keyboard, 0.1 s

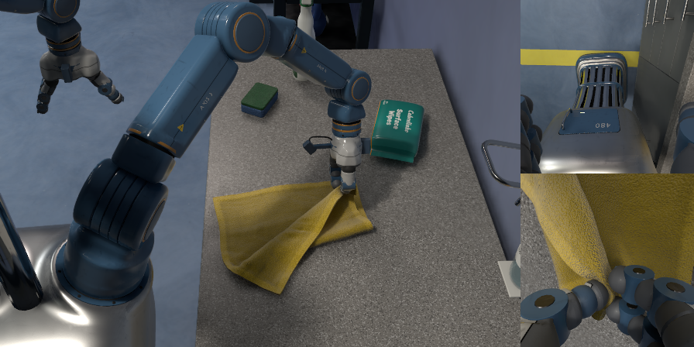R 172 972 934, 2 94 -35, -6 35 94, 0, tips 0 -11 112, 15 10 114, -15 10 114. L -364 776 986, 0 100 0, 100 0 10, 115, tips 0 72 116, 15 -71 117, -15 -71 117. Camera 1036, -1 71 71, 100 1 0

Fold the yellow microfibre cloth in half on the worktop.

R> f7 w4
